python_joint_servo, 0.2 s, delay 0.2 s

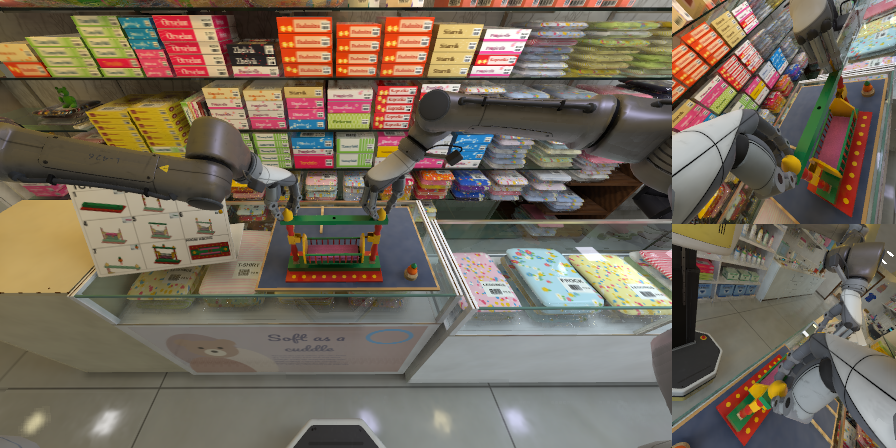R joints 91 60 -78 105 130 -63 -53, 577 -113 1118, 0 -1 -100, -31 95 -1, 19, tips 15 31 134, 26 66 136, 7 65 135, -11 45 62. L joints 95 71 -95 132 62 -47 59, 578 127 1116, 0 1 -100, -80 60 1, 17, tips 15 -31 134, 26 -67 136, 7 -62 134, -11 -45 62. Torso joints 781. Base. Head 0 43. Camera 139 0 1485, 73 0 -68, 0 -100 0
right.servo_j([1.582, 1.054, -1.363, 1.827, 2.273, -1.092, -0.930])
right.gripper.move(0.019)
right.move_thumb(0.015, 0.031, 0.134)
right.move_index(0.026, 0.066, 0.136)
right.move_middle(0.007, 0.065, 0.135)
right.move_ring(-0.011, 0.045, 0.062)
left.servo_j([1.662, 1.231, -1.654, 2.310, 1.083, -0.820, 1.032])
left.gripper.move(0.017)
left.move_thumb(0.015, -0.031, 0.134)
left.move_index(0.026, -0.067, 0.136)
left.move_middle(0.007, -0.062, 0.134)
left.move_ring(-0.011, -0.045, 0.062)
torso.move(0.781)
base.move(0.000, 0.000, 0.000)
head.move(0.000, 0.749)

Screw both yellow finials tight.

right.servo_j([1.730, 1.179, -1.627, 2.096, 1.898, -0.665, -0.165])
right.gripper.move(0.004)
right.move_thumb(0.015, 0.044, 0.130)
right.move_index(0.024, 0.058, 0.133)
right.move_middle(0.007, 0.061, 0.134)
right.move_ring(-0.011, 0.046, 0.061)
left.servo_j([1.722, 1.222, -1.644, 2.139, 1.797, -0.639, -0.029])
left.gripper.move(0.002)
left.move_thumb(0.015, -0.044, 0.130)
left.move_index(0.025, -0.058, 0.133)
left.move_middle(0.006, -0.058, 0.133)
left.move_ring(-0.011, -0.046, 0.060)
head.move(0.003, 0.749)
